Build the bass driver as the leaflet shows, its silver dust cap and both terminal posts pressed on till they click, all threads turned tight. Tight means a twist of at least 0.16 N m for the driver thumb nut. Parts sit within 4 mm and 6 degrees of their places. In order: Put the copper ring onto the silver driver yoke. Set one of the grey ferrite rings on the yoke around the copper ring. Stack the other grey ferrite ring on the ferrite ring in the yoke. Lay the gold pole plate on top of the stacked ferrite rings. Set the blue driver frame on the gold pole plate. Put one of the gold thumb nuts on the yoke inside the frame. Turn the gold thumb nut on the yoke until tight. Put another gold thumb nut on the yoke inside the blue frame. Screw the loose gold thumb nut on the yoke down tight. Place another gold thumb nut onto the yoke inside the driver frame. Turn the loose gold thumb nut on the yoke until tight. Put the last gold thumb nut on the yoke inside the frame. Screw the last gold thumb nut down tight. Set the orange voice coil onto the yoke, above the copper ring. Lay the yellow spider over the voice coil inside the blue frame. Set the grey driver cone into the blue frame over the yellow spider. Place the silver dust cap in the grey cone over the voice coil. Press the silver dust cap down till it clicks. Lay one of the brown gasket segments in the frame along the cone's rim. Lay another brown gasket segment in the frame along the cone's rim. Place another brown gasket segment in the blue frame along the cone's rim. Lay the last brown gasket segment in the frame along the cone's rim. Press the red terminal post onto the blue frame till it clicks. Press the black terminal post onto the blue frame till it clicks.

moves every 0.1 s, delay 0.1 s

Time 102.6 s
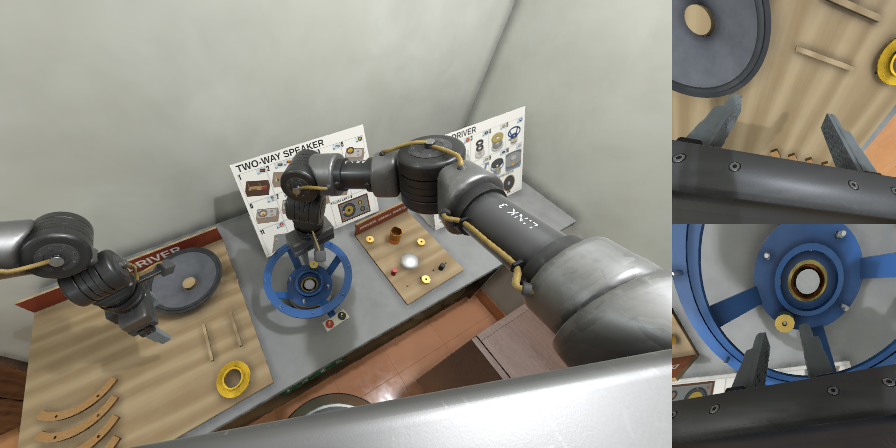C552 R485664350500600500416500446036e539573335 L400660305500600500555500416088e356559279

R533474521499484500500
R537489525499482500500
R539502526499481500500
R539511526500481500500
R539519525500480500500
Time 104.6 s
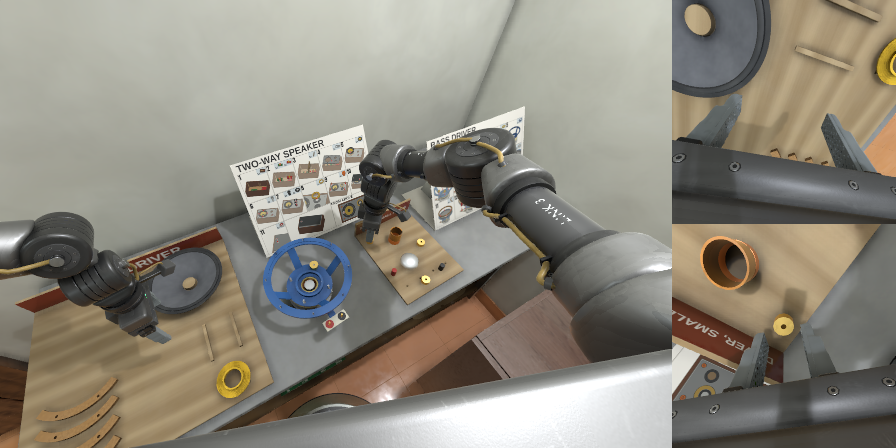C552 R528679378500600500474500404037e560575337 L400660305500600500555500416088e355559279

R500520500
R500515500
R500508500
R500503500500500500463
R500501500
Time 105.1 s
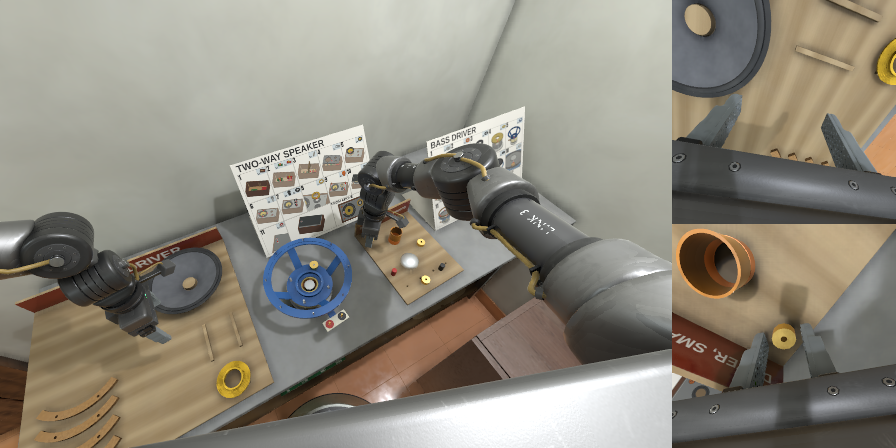C552 R528686378500600500474500403037e556581335 L400660305500600500555500416088e356559279

R500501500
hold
hold
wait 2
R500491500
R499480499500499500500e511480507
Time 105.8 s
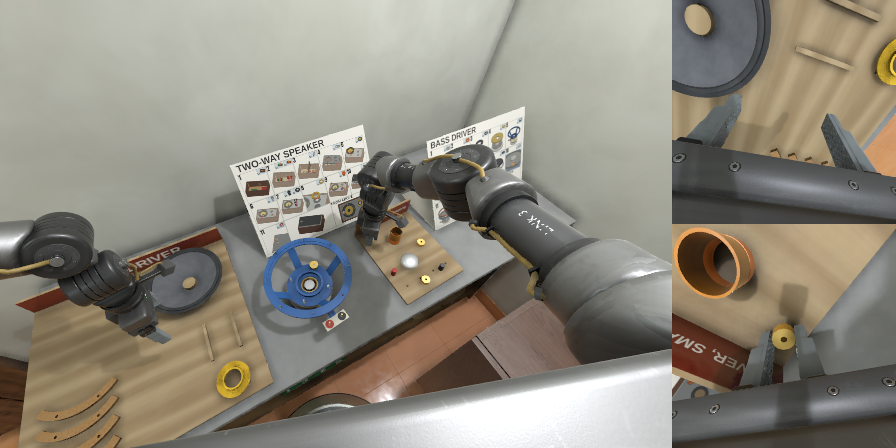C552 R528686378500600500474500403023e556581335 L400660305500600500555500416088e356559279

R496464497500494500500
R491455492500487500500
R483455486500477500500
R476461481500468500500
R472471478499463499500
